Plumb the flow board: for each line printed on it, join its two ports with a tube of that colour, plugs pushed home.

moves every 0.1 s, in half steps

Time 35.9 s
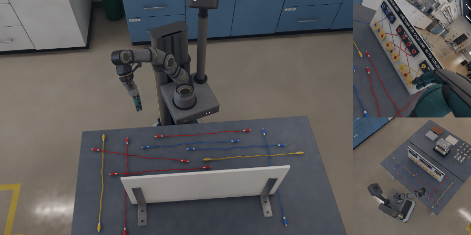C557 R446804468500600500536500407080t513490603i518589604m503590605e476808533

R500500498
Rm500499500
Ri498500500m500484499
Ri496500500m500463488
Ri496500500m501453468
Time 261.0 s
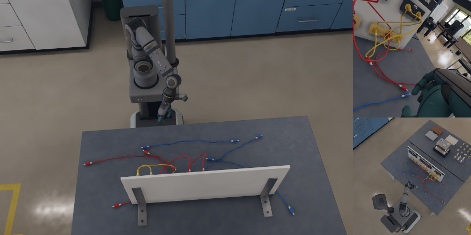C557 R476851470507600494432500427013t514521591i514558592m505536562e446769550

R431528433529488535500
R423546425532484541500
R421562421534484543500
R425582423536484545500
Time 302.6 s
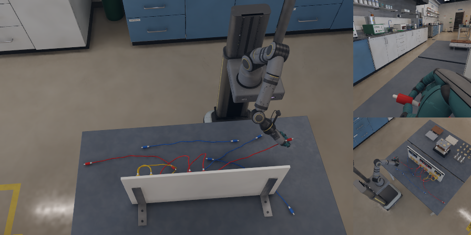C557 R630863444572568513519500402004t514525591i515546593m506538553e611782518

hold
B500497500
B501488500
B501475500
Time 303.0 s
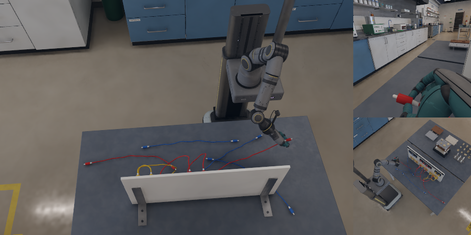C557 R628863443572568513519500402004t514525591i515546593m506538553e609782518

B502461500
B502450500
B502442500
B502438500
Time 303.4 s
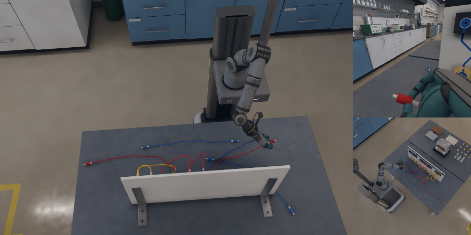C557 R605863441572568513519500402004t514525591i515546593m506538553e589782516

R500500500 B503438500
B503441500
B503448500
B502458499
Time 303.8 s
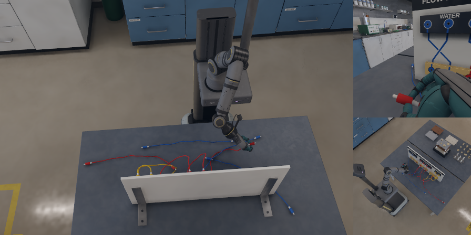C557 R581863438572568513519499402004t514525591i515546593m506538553e564782513

B501470499
B500484500
hold
hold
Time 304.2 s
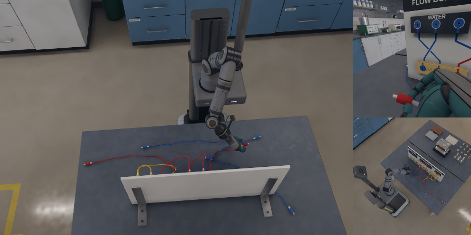C557 R575863438572568513519499402004t514525591i515546593m506538553e556782512

hold
hold
R496496500
R488476508
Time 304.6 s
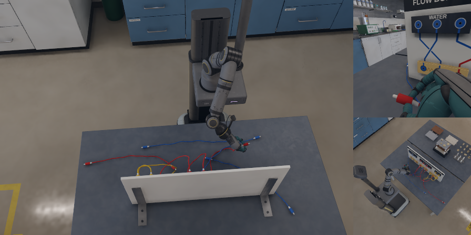C557 R575863438572568513519500402004t514525591i515546593m506538553e556782512

R475452515502500500500
R451424518504500500500
R430408513508502500500
R410402502508510500500
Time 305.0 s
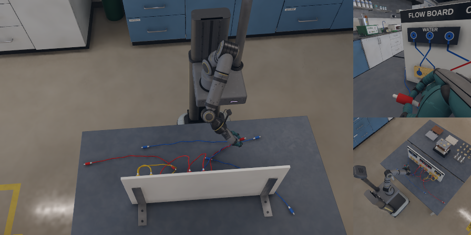C557 R568851440572568514518502402004t514525591i515546593m506538553e552778518

R398406490508520502500
R389414479508538506500
R387424471506554508500
R382434463506566510500
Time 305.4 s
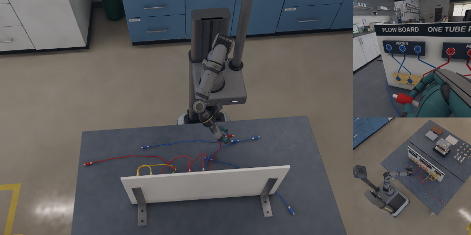C557 R551838437572570502497506400004t514525591i515546593m506538553e547773525

R380442457504570510500
R378450451505572512500e493492526
R378458449505572512500t501509496i502489493e502496510
R380466449505574512500t501511495i503488492e514502495
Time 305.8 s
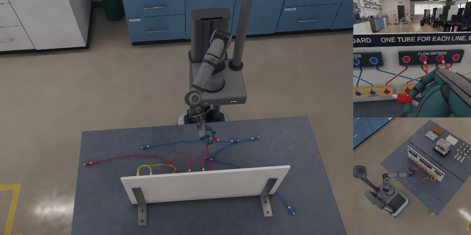C557 R531830429564574478459508409004t514525591i516546593m506538553e545772530

R382472449503574512500t501512494i502487491
R386480449503574512500t502514493i503486490
R390488449503574512500t502515493i504484489
R396496448503574512500t502516492i503484488
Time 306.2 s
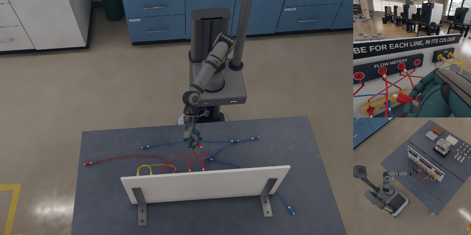C557 R512828420546578457426506433003t514526591i516546592m506538553e549773525

R404502446503574512500
R414508444500574510500
R423514441500574508500
R435520439498572508500
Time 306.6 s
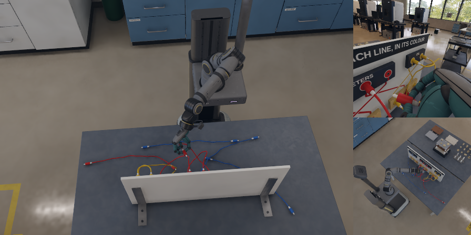C557 R498828411522580444406503467003t514526591i516546592m506538553e559783511

R449524436498570506500
R463528433498558504500
R471532435498546502500
R481534437498528502500
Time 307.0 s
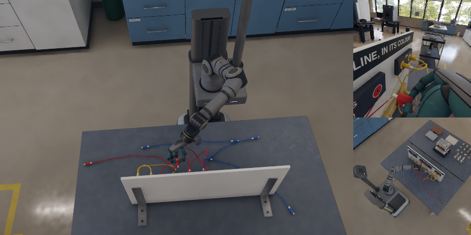C557 R491832401502580440400501497003t514526591i516546592m506538553e563801496

R488532442
R494522460
R497512478
Rt502514493i503486490
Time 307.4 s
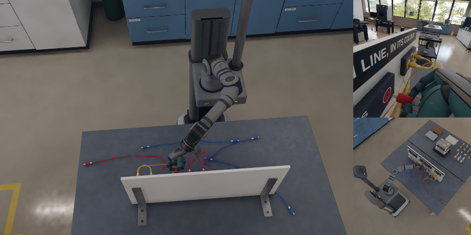C557 R490836394499580440400500501003t514526591i516546592m506538553e558809491

Rt502509496i502490494
Rt501507497i501491495
Ri502491495
R500500500
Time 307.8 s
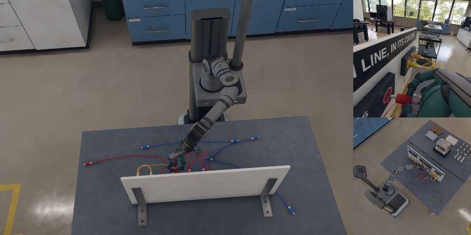C557 R490836394499580439400500501003t514525591i521545593m506538553e558809491

R500500494502498500500
R502500490504494500500
R501500486
R501500486t503508497
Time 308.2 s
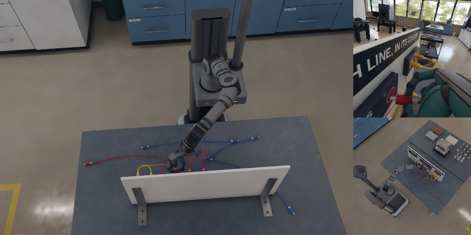C557 R490836393501581441400500499003t513526591i522545592m506538553e557809490

R501500488i496491494
R502500490500502500500
R502500492
Rt504510495
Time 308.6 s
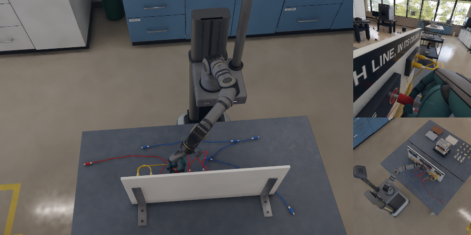C557 R491836392500581441400500500004t514525591i515546592m506538553e555810489

Rt504511494i502489493
Rt505513494i503488492
Rt504514493i503486491
Rt504515493i503485490
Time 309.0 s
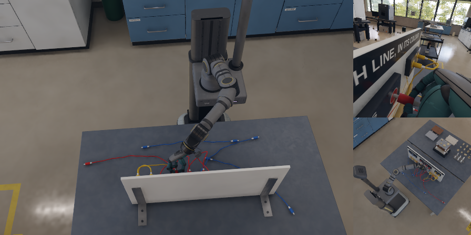C557 R491836392500581441400500500003t514526590i516546592m506538553e555810489

Rt505516492i504485489
hold
R498500498
R498500504502498500500
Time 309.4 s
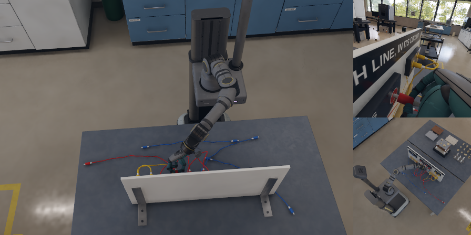C557 R491836392500581441400500500003t515526590i516545592m506538553e555810489

R496500510
R499502516e516496505
Rt501515493i503486491
R498500510t500510496i502490494
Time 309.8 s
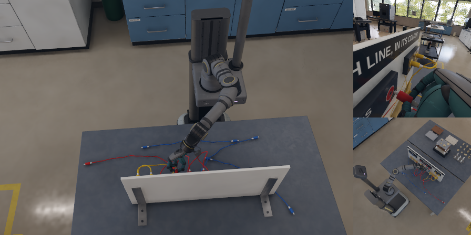C557 R490836394501581442400500499003t517526590i516546592m506538553e557810490

Rt499507497i501492496
hold
hold
hold
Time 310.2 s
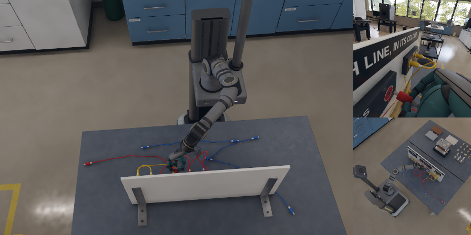C557 R490836394501581442400500499004t517526591i515546593m506538553e557810490

hold
R500498498506494500500
R500498496512490499500
R498498494516486501500
R498498494516484501500
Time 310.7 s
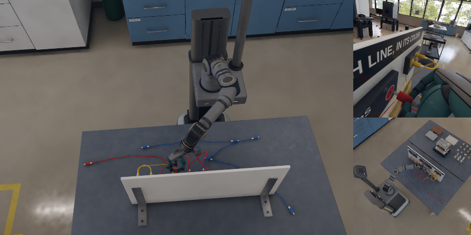C557 R490836394503584446400500495004t517526591i515546593m506538553e555809490

R500498492
R500498490
R499498488500500500500
R502500490498504500500
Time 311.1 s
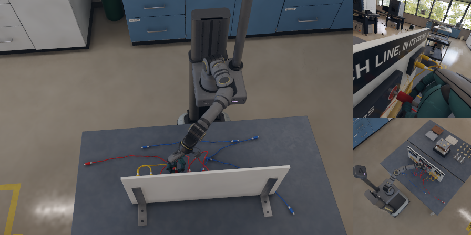C557 R490836392505586450401500490004t517526591i515546593m506538553e551809489

R502500492t499507497i502491494
Rt499508497i502490493
Rt500509496i503488492
Rt500511495i502487491
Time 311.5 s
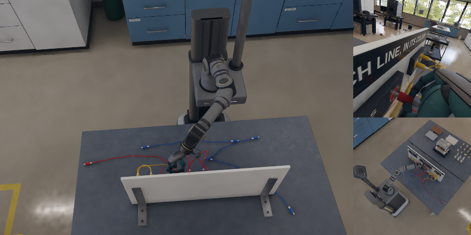C557 R490836392504586449400500492004t515526590i517546592m506538553e551810489

Rt501512495i502486491
Rt501514494i503485490
R502500496498500500500t502518491i504481486
R504500494496506500500t504527482i507475476m500500501
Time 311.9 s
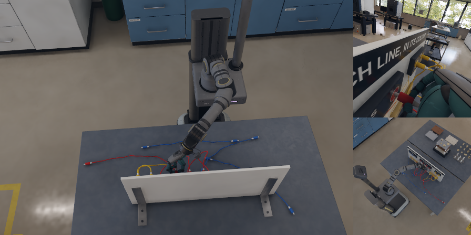C557 R490836392504586449400500492003t515526590i516546592m506538553e551810489

R506500492492512500500t504529479i507474473
R508500490488516501500t505530479i508473473
R507500486486518501500
R509500484484520501500i508473472m500500499
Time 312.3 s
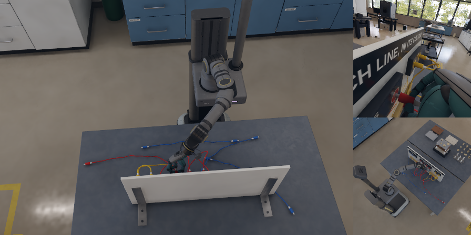C557 R490836391500583444400500500002t513527590i516546592m506538553e552812488

R511500482486518501500
R511500484488512501500
hold
R509500486496502500500t509528478i508472473
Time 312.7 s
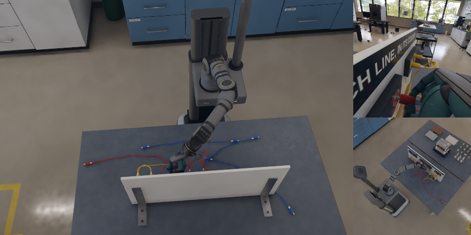C557 R491836390495579439400500508001t510528590i515547592m506538552e554814488

hold
hold
hold
R511500486498502502500
R513500483496506502500
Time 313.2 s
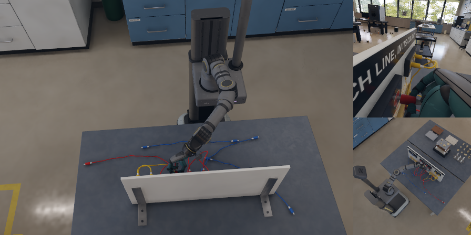C557 R491836390494579439400500509001t509529590i515547592m506538552e554814488

R515500481496510502500
R515500479496514500500
R515500477498510500500
R515502477
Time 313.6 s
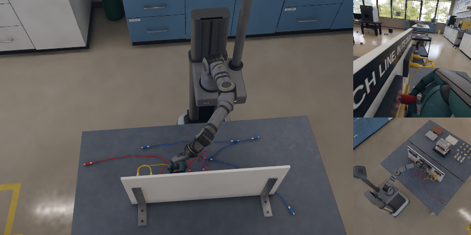C557 R491836389490578438401500516000t508530589i515548592m506538552e553816487

Rt510525480
R513502479
hold
hold
